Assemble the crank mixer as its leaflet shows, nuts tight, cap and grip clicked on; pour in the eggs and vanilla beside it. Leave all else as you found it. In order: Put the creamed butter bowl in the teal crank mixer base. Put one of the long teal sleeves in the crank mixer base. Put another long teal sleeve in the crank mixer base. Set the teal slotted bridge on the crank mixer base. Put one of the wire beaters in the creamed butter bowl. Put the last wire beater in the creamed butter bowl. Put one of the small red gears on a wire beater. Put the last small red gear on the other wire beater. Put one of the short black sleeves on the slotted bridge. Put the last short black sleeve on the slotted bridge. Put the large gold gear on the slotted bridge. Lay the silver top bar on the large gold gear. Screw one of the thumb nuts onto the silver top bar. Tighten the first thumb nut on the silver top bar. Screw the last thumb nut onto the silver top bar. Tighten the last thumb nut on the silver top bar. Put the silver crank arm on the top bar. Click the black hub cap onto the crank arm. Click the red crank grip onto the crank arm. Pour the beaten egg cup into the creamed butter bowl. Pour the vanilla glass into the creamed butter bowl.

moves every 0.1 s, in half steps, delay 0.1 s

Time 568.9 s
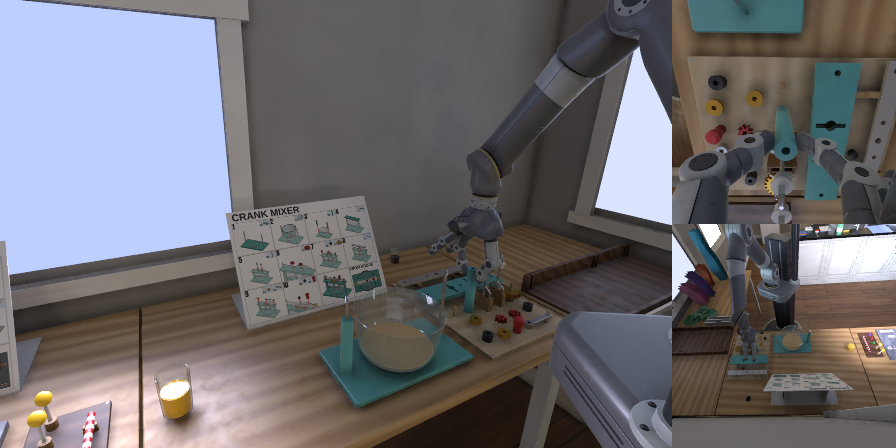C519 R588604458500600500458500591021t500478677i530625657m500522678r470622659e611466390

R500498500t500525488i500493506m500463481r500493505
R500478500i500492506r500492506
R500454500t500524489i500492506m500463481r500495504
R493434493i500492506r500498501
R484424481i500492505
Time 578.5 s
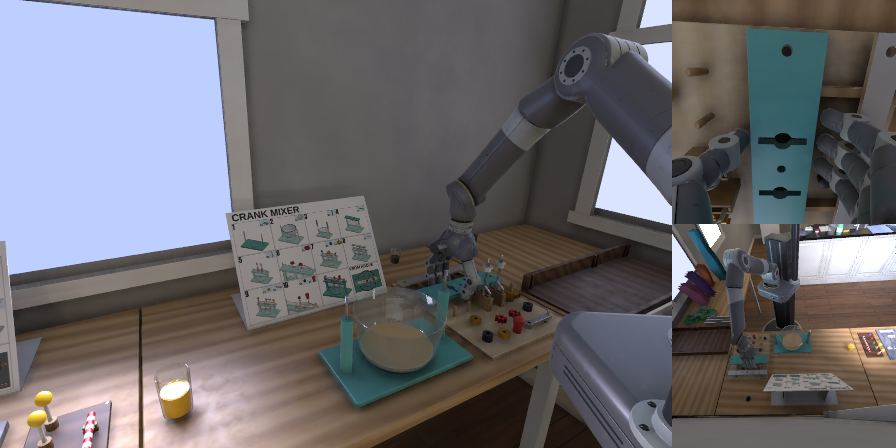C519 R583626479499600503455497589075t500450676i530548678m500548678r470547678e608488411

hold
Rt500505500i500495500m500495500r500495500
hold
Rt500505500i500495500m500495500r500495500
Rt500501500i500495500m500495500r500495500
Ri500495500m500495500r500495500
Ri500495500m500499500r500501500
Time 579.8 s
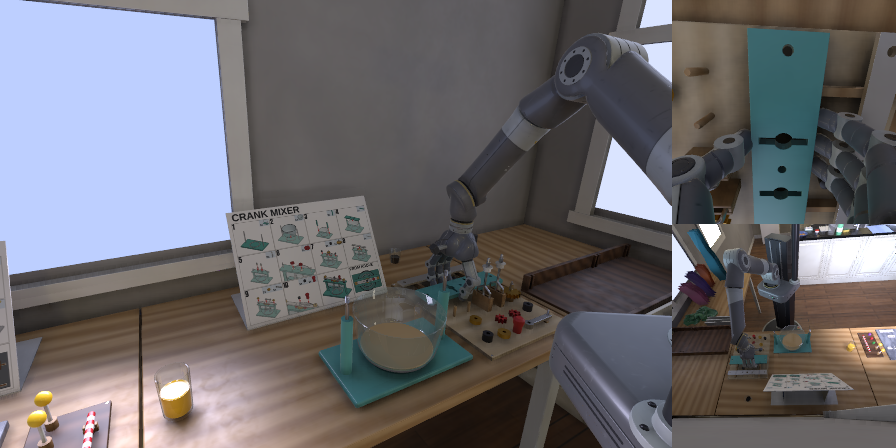C519 R583627479499600503455497589062t500456676i530541678m500541678r470541678e608488411

R498472498
R496454498
R492436495
R487418487
R476404476
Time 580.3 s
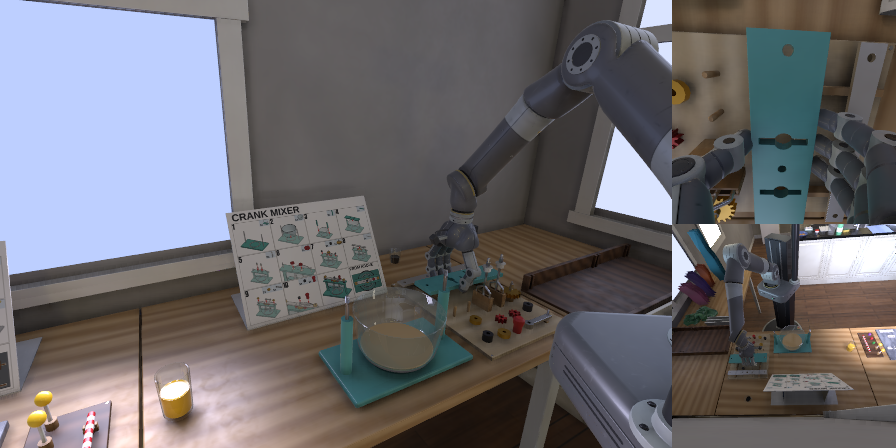C519 R582618479498600502455497589062t500456675i530541678m500541678r470541678e609483407

R465400461
R453406446
R444416435500500496500
R437426425
R431438418
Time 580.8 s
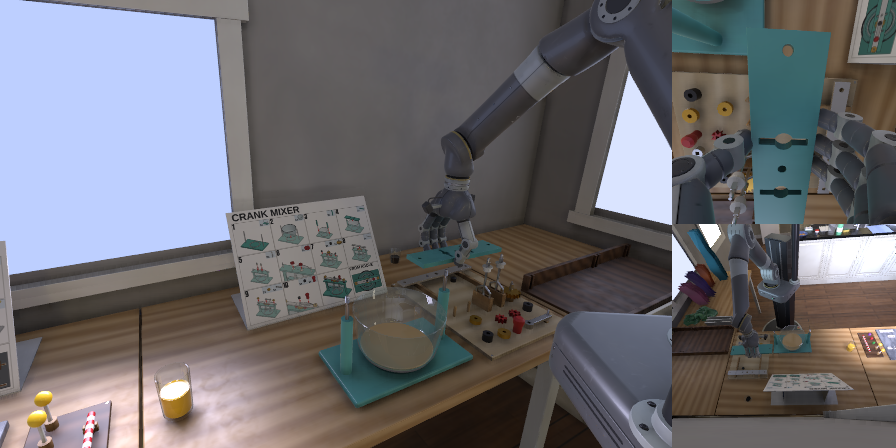C519 R571593467499600503455497589062t500456675i530541678m500541678r470541678e606467391

R429450416500498498500
R428458412
R426464410500500496500
R426472410
R424478410500500498500
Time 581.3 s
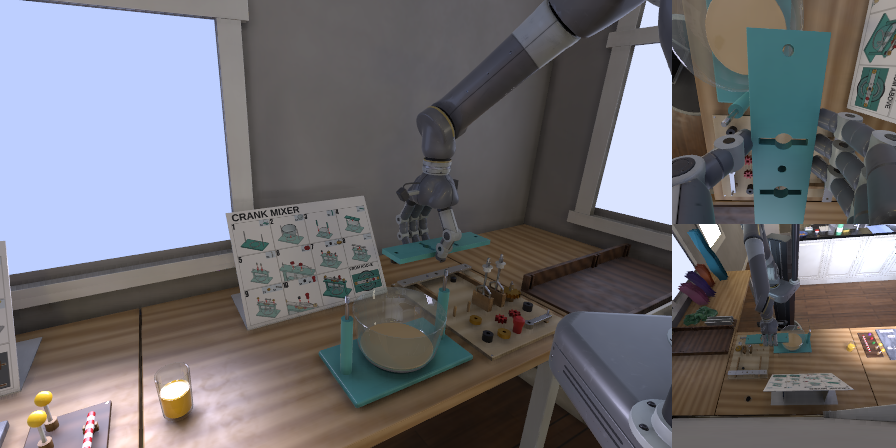C519 R551580443500600504455497589062t500456675i530541678m500541678r470541678e600457373

R426484408500500498500
R432488413
R441496425
R451498440
R462502455
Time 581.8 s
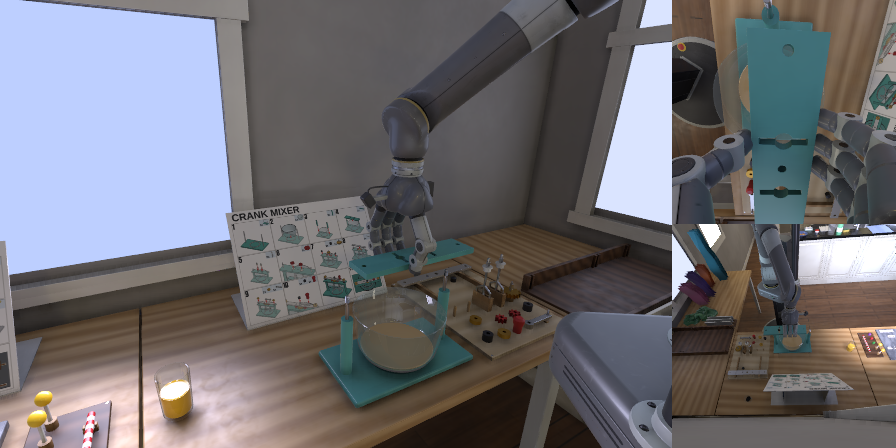C519 R532577419502600504455497589062t500456675i530541678m500541678r470541678e595455364

R475504468
R484504479
R491502489
R498500496
R500500498
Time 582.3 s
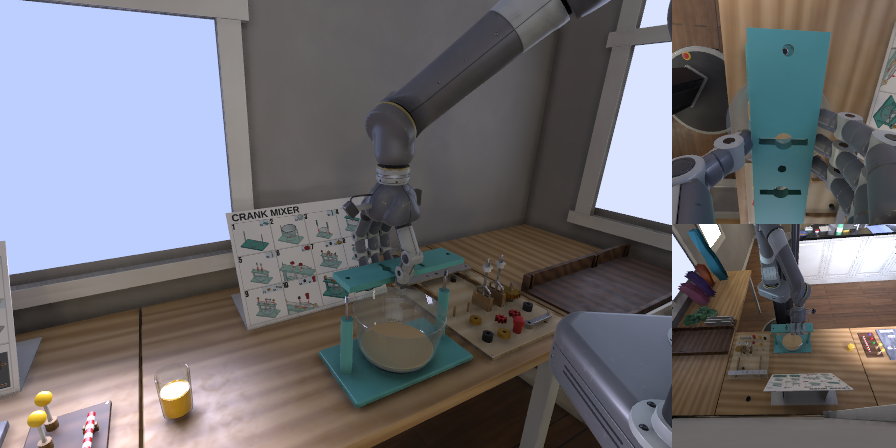C519 R525579411501600504455497589062t500456675i530541678m500541678r470541678e593455363

hold
R500496498502500498500
hold
hold
R502506500
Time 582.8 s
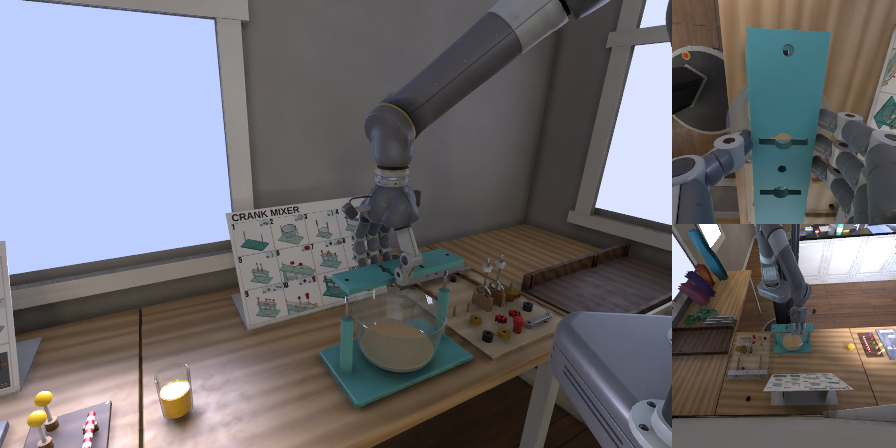C519 R524579410502600504455497589062t500456675i530541678m500541678r470541678e592455363

R502518500
R502522498
R502520498
R502514500
R500508500
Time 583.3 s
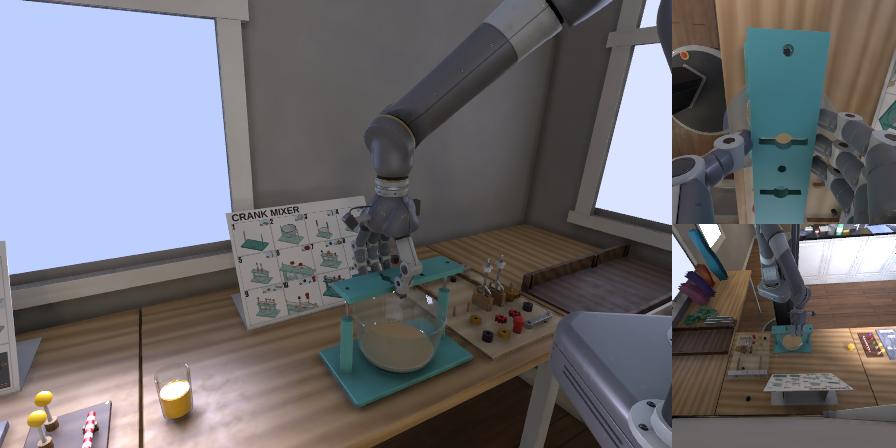C519 R525584410502600504455497589062t500456675i530541678m500541678r470541678e591456365

hold
R502498500
hold
hold
R500506498
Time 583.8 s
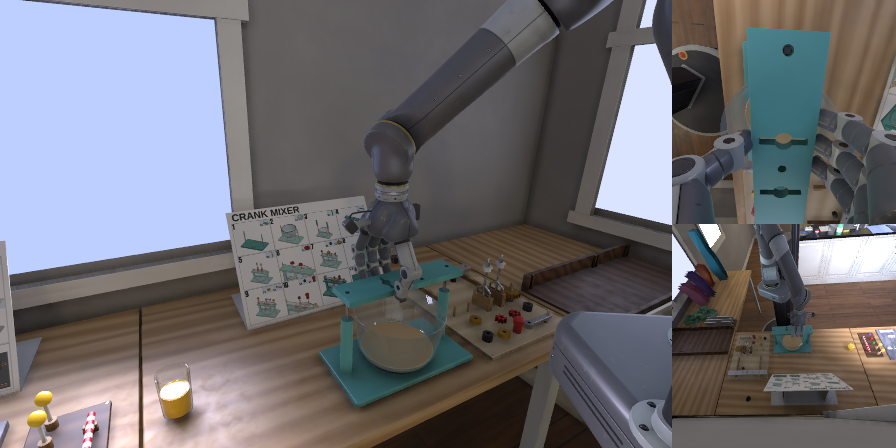C519 R525586410502600504455497589062t500456675i530541678m500541678r470541678e590457366

R500516498
R502516500502500500500
R502508500
hold
R500496500
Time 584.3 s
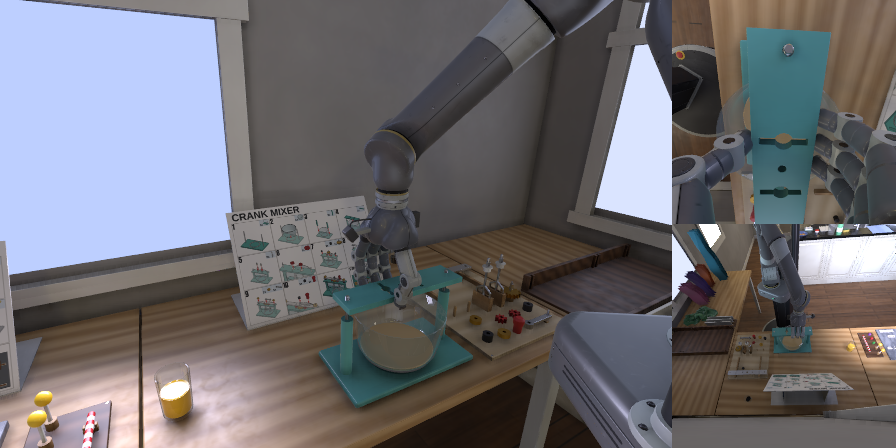C519 R525590410502600505455497589062t500456675i530541678m500541678r470541678e589458367

hold
hold
R502508500
R502520500
R500526500
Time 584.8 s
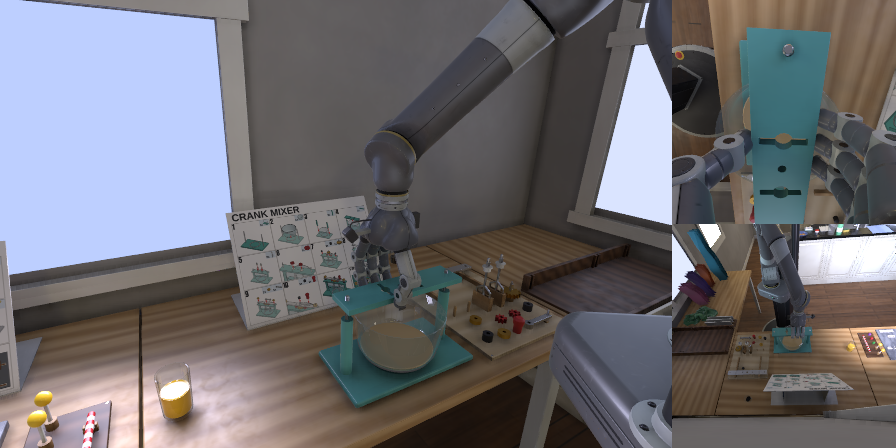C519 R525590410502600505455496589062t500456675i530541678m500541678r470541678e588458367

R500524500
R500516500500500500500
R502508500
R502504500
R500502498
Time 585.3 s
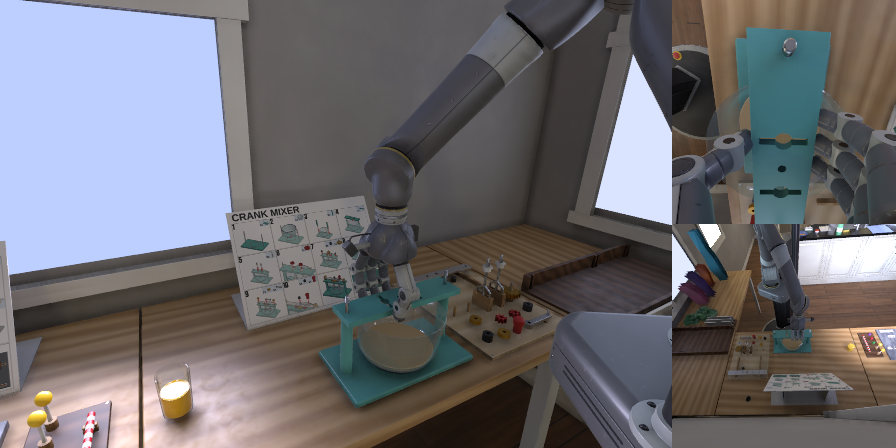C519 R525597410501600504455497589062t500456675i530541678m500541678r470541678e586460371

hold
hold
R500502500500500500500t500527493i500489498r500488498
Rt500519499i500498501m500491501r500498501
R502500500t500495506i500525505m500513505r500525505
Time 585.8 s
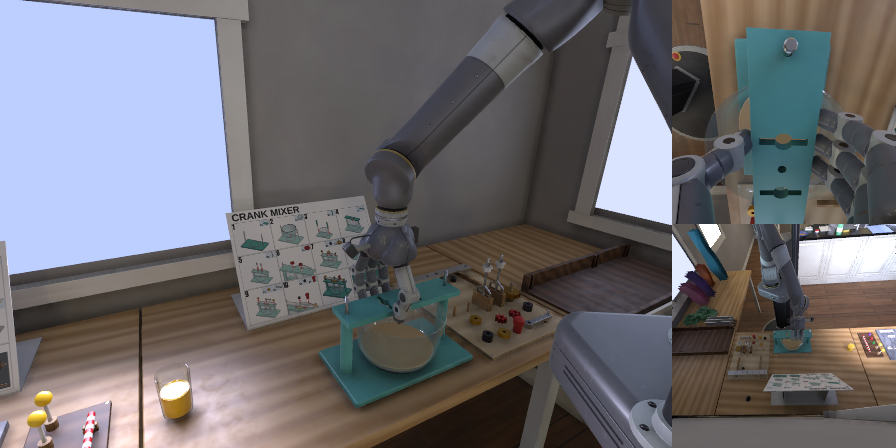C519 R525597410501600504455497589062t500456675i530541678m500541678r470541678e586460371

Rt500469506i500562494m500536504r500561493
Rt500454500i500574479m500543499r500574479
Ri500554476m500530496r500554476
Rt500478494m500517495r500524486
Rt500489496i500511492r500510493
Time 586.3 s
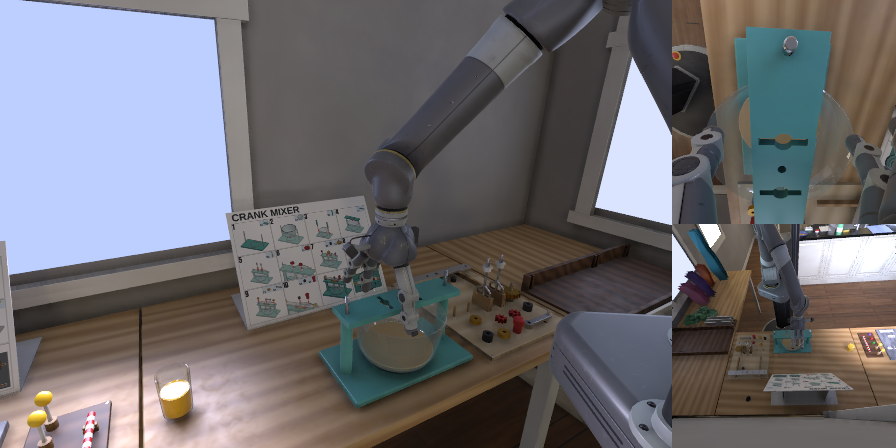C519 R525597410501600504455497589145t500416679i530618662m500584680r470618662e586460371

Rt500493497r500504496
R500496500t500500498m500497499
R500478500t500510499m500488500
R504456502t500511500m500488500
R521440512t500510500m500489500
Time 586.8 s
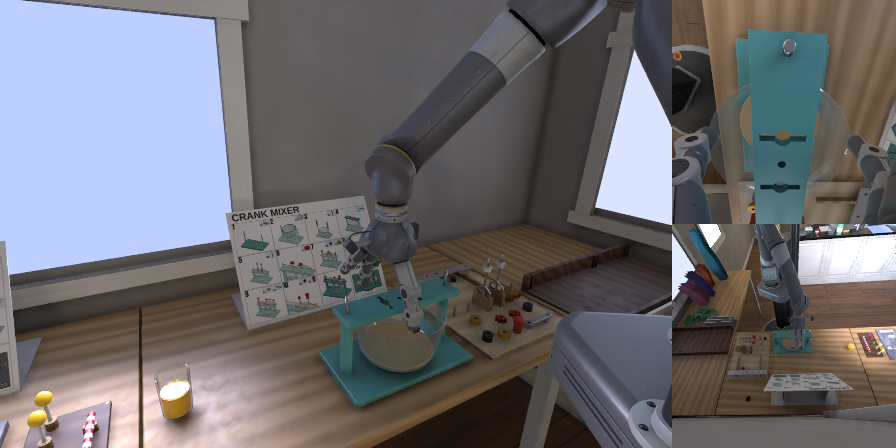C519 R525593411501600504455497589137t500418676i530625657m500578678r470619662e588459368

R541432529t500508500m500489500
R566442548t500507500m500489500
R586458563500500502500t500506499m500489500
R596472570t500506499m500489500
R598482570502500502500t500507499m500489500
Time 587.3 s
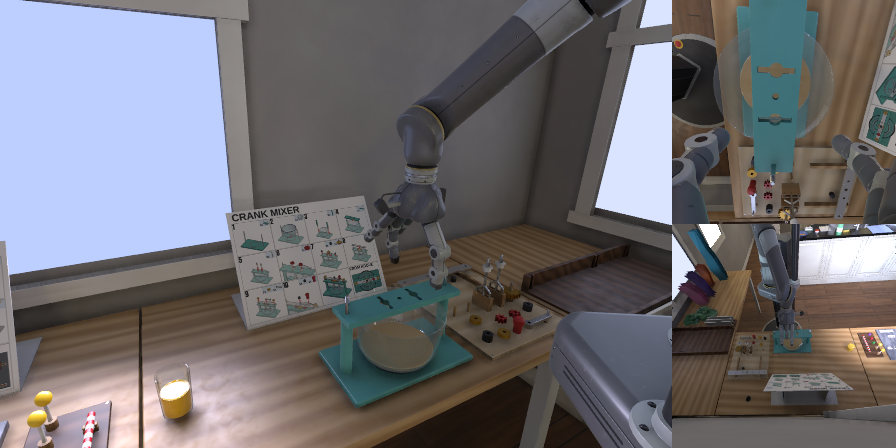C519 R544579424500600505455495589110t500428676i530625657m500562678r470619662e601453362

R596490570t500508500m500488500
R598494570502500502500t500509500m500488500
R598500570502500502500t500509500m500488500
R599504572504500502500t500510500m500488500
R596508570t500510500m500489500
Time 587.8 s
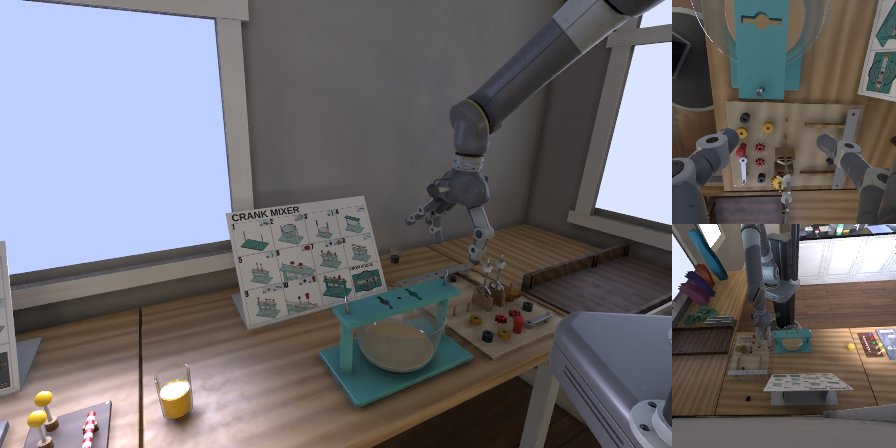C519 R572578444497600507454492589081t500440676i530625657m500544678r470619662e609453365

R596512570502500502500t500510500m500495500
R592520566t500509500m500496500
R586524561t500511500
R566526546t500512500
R545526532t500503500m500494499
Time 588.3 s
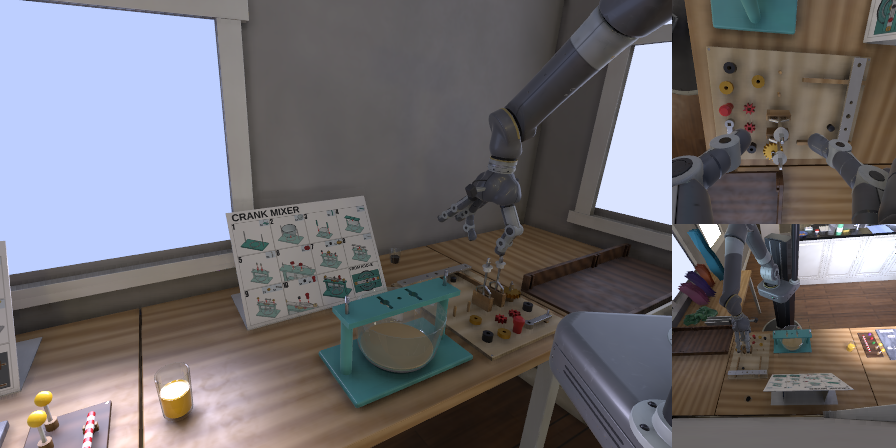C519 R594582460496600508454491589061t500453676i530625657m500537678r470619662e615457375

R523522516t500511498i500497503m500480495r500503498
R511514507t500503499i500499500m500498499r500505495
R504508502502500500500t500503500i500500499m500507501r500505496
R500506500i500502498r500504496
Rr500502498
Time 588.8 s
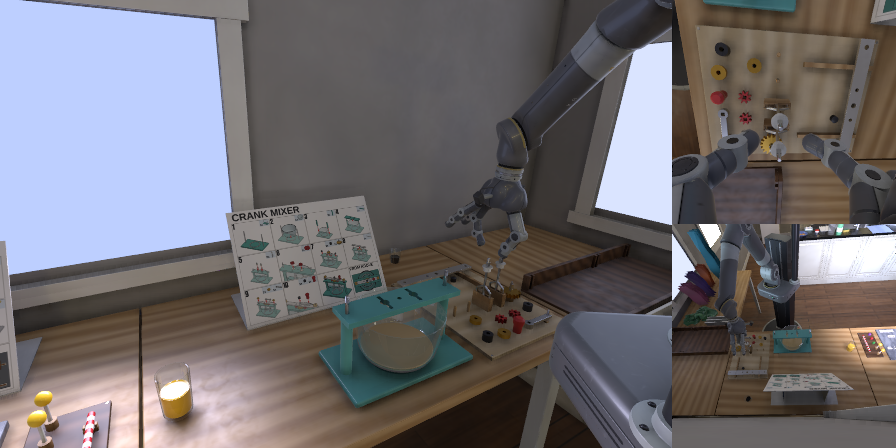C519 R599587464496600508454491589050t500460675i530623658m500533677r470623658e617459380

R500500500
hold
hold
R500518500t500504500m500496500
R500536500t500512500m500488500
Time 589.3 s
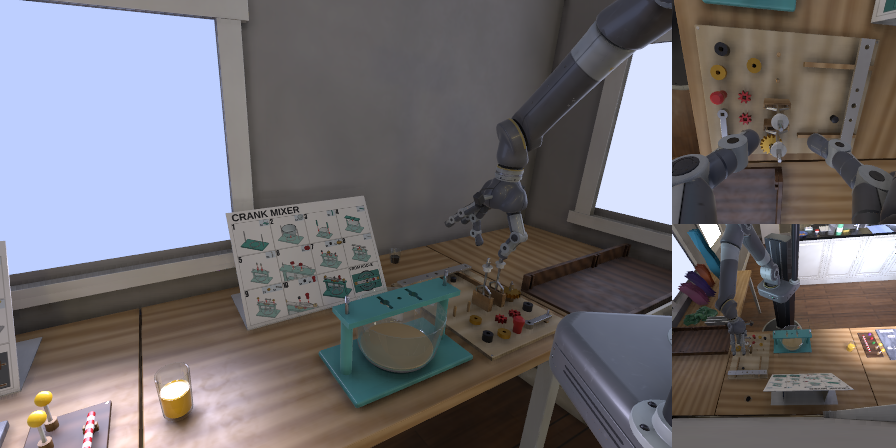C519 R599588464496600509454490589053t500460676i530625657m500537678r470625657e617459380

R500538500t500512500
R500532500t500512500m500488500
R500522498t500503499m500495499r500500501
R500514500t500512496i500495504m500481493r500495504
R500508500t500502500i500500501m500497500r500499501
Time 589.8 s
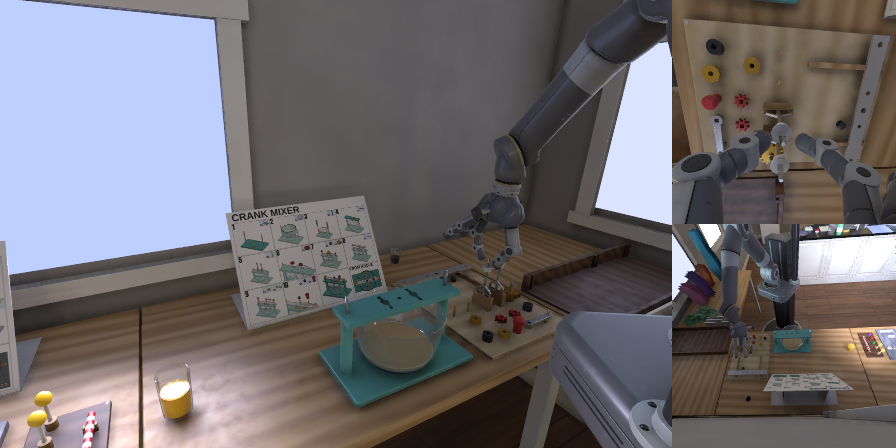C519 R599597464496600508454491589021t500475675i530624658m500519676r470624658e617462385

Rt500512497i500496503m500484495r500498502
R500502500t500499502i500503498m500507504r500505495
Rt500505499i500500501m500494498r500503497
Rt500496502i500502498m500510503r500504496
Rm500507502r500503497
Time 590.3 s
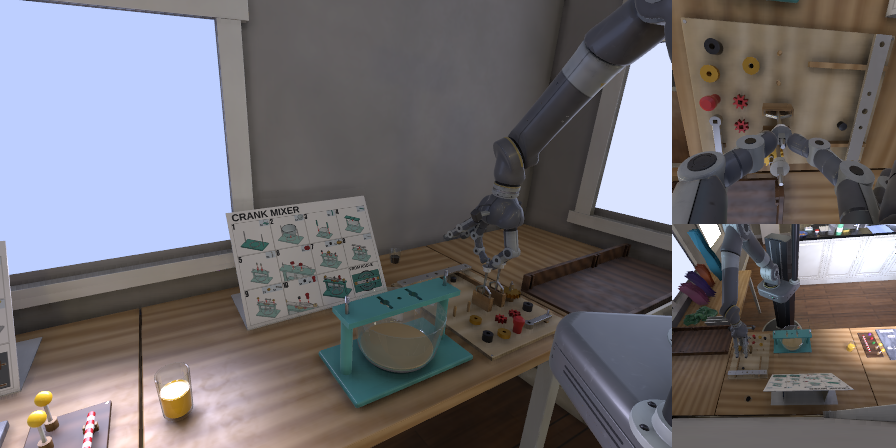C519 R599597464496600508454491589008t500481674i530623658m500513675r470620661e616463385

Rr500503497
Rt500502501m500498501r500505496
Rt500504500
Rt500505500m500495500
Rt500505500m500495500
